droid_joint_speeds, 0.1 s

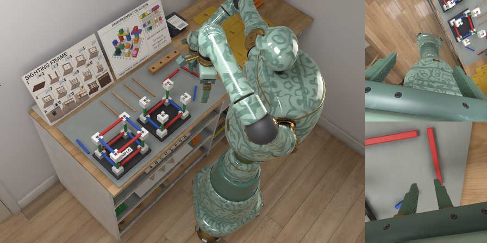R joints 35 89 -75 110 90 -61 80, 258 -468 96, -3 3 -100, -61 -80 0, 31. L joints 150 25 -101 84 -93 141 -172, 326 123 674, 0 0 -100, 0 -100 0, 110. Torso joints 495. Base. Camera 508 889 1612, -10 -55 -83, -100 5 9

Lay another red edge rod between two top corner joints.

[-0.15, -0.16, -0.11, -0.38, -0.16, 0.36, -0.32, 0.72, 0.00, 0.01, -0.01, 0.00, 0.00, 0.00, -0.01, 0.00, 0.000, 0.000, 0.000, 0.00]
